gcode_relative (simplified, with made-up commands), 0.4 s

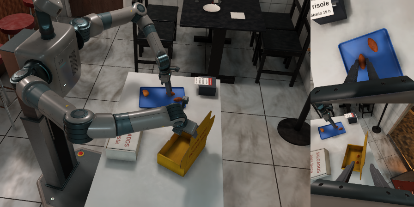R 769 -131 342, 14 51 -85, 96 -27 0, 60. L 532 467 20, 21 2 -98, 12 -99 0, 28. Base. Camera 910 -1072 1371, -22 70 -67, 95 30 0

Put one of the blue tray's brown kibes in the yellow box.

T2 G91 G1 X0.9 Y-1.2 Z38.2 A0.2 B0.0 C0.0 S23.7
